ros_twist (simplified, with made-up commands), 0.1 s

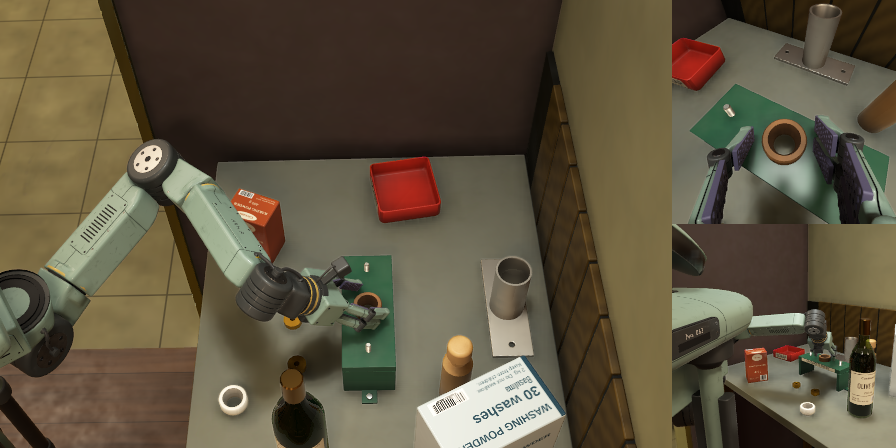R 743 -260 120, 71 -5 -70, -8 -100 0, 66. Base. Camera 300 -946 1442, 30 52 -80, 84 -55 -4

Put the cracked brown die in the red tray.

twist: {linear: {x: 0.000, y: 0.000, z: 0.000}, angular: {x: -0.06, y: 0.05, z: -0.08}}
gripper: {position: 0.026}
cmd_vel: {linear: {x: 0.000, y: 0.000}, angular: {z: 0.00}}
